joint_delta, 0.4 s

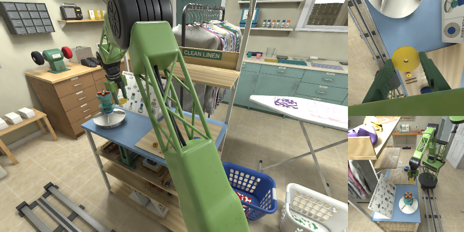R joints -16 34 84 -7 60 -24, 892 218 241, 7 -8 -99, 69 -72 11, 55. Torso joints 566. Base. Head -17 33. Camera 25 168 667, 80 -25 -55, -29 -96 0

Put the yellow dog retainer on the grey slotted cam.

R495577301548640485490
